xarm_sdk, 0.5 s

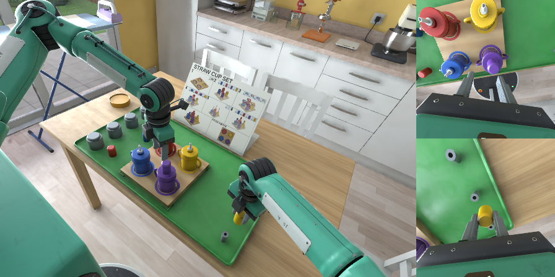R 507 -254 94, 0 0 -100, -25 -97 0, 31. L 468 50 201, 0 0 -100, -33 -94 0, 48. Base. Camera 131 -329 721, 63 39 -67, 60 -80 10
right.set_servo_cartesian([507.4, -254.0, 94.0, -179.9, 0.0, -14.2])
right.set_gripper_position(236)
left.set_servo_cartesian([468.2, 49.7, 201.1, 179.8, 0.1, -19.5])
left.set_gripper_position(373)
base.move(0.0, 0.0, 0.0)

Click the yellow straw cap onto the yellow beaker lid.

right.set_servo_cartesian([538.3, -159.0, 158.5, -180.0, 0.1, -14.2])
right.set_gripper_position(121)
left.set_servo_cartesian([459.0, 164.5, 206.6, 179.6, 0.0, -18.6])
base.move(0.0, 0.1, 0.0)
